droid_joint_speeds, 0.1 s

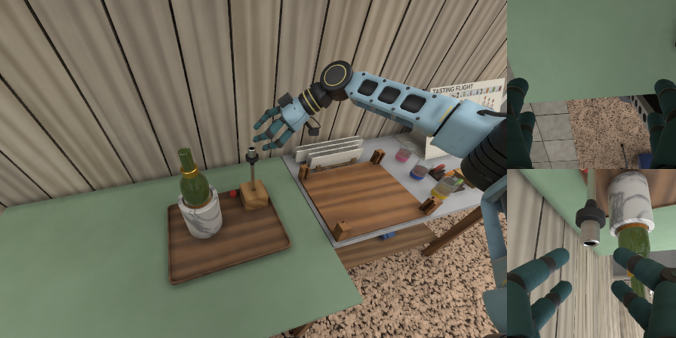R joints 99 47 -96 78 134 -60 -147, 589 -124 289, 16 73 -67, -98 21 -1, 40, tips 18 -28 131, 19 28 131, -19 28 131, -19 -28 131. L joints 26 116 -13 109 -63 96 -78, 348 450 340, 0 0 -100, 0 -100 0, 112, tips 19 66 131, 19 -66 131, -19 -66 131, -19 66 131. Torso joints 712. Base. Head -10 44. Camera 134 -15 616, 71 -13 -70, -18 -98 0

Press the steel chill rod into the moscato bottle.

[-0.04, 0.00, 0.02, 0.01, -0.02, 0.02, -0.01, 0.65, 0.000, 0.000, 0.000, 0.000, 0.000, 0.000, 0.000, 0.000, 0.000, 0.000, 0.000, 0.000, 0.01, 0.00, 0.00, 0.01, 0.00, 0.00, 0.01, 0.00, 0.000, 0.000, 0.000, 0.000, 0.000, 0.000, 0.000, 0.000, 0.000, 0.000, 0.000, 0.000, 0.000, 0.000, 0.000, 0.00, 0.00, 0.00]
